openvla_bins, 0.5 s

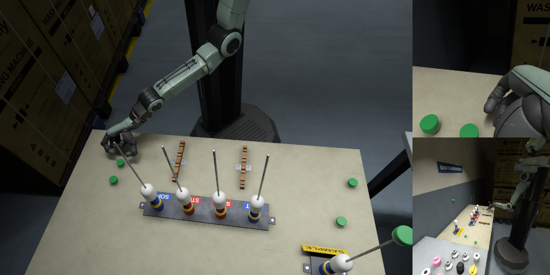R -333 71 1010, -6 93 35, -97 -13 18, 28, tips 22 23 129, 22 89 131, 8 52 89, -13 48 79. Base. Camera 888, -8 -56 -83

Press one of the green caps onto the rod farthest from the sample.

126 142 133 128 128 128 49 128 131 127 129 123 127 128 128 128 128 128 128 128 128 128
